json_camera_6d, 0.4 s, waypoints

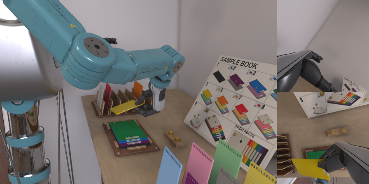R 2 44 897, -70 23 68, 39 92 9, 0, tips 15 42 124, 21 53 125, 2 53 125. L -154 -219 1226, 75 22 -62, -63 51 -59, 96, tips 15 12 123, 21 -106 124, 4 -106 125. Base. Camera 384, -1 -97 -25
{"right": {"position": [0.002, 0.044, 0.897], "rotation": [0.599, -0.329, 0.730, 0.390, 0.916, 0.093], "gripper": 0.000, "thumb": [0.015, 0.042, 0.124], "index": [0.021, 0.053, 0.125], "middle": [0.002, 0.053, 0.125]}, "left": {"position": [-0.154, -0.219, 1.226], "rotation": [-0.185, -0.833, -0.521, -0.632, 0.507, -0.586], "gripper": 0.096, "thumb": [0.015, 0.012, 0.123], "index": [0.021, -0.106, 0.124], "middle": [0.004, -0.106, 0.125]}, "base": [0.000, 0.000, 0.000]}

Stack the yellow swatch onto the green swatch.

{"right": {"position": [0.000, 0.075, 0.876], "rotation": [0.631, -0.054, 0.774, 0.129, 0.991, -0.036], "gripper": 0.000, "thumb": [0.020, 0.076, 0.103], "index": [0.019, 0.027, 0.111], "middle": [0.005, 0.042, 0.118]}, "left": {"position": [-0.154, -0.219, 1.226], "rotation": [-0.186, -0.833, -0.521, -0.632, 0.507, -0.586], "gripper": 0.096, "thumb": [0.015, 0.012, 0.123], "index": [0.021, -0.106, 0.124], "middle": [0.004, -0.106, 0.125]}, "base": [0.000, 0.000, 0.000]}
